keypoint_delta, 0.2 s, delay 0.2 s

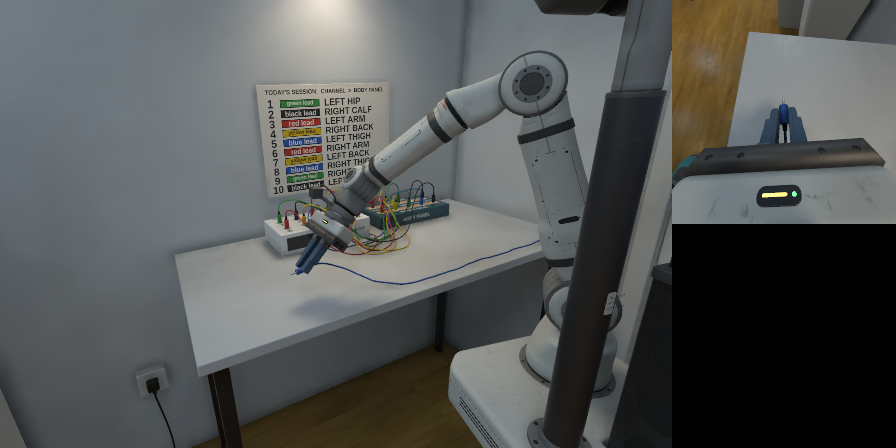R -86 340 716, -61 73 -32, -56 -11 82, 12. Base. Camera 427, -1 32 95, 100 4 0

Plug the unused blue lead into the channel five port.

R501443563522528537530525510 B500500500
